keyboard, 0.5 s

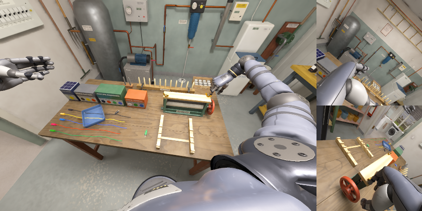R 376 484 504, -1 100 1, -97 0 -25, 25, tips 15 20 125, 13 77 126, 7 44 74, -10 40 66, -22 39 60. L -368 182 308, 89 20 41, 43 -4 -90, 96, tips 15 12 123, 21 -106 124, 4 -106 125, -13 -107 122, -28 -104 102. Base. Camera 665, 0 77 64, 100 0 0

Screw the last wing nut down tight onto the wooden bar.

R> a41 w4 i3 q16 j1 x2 index 0 -1 -1 B 0 0 -0.1
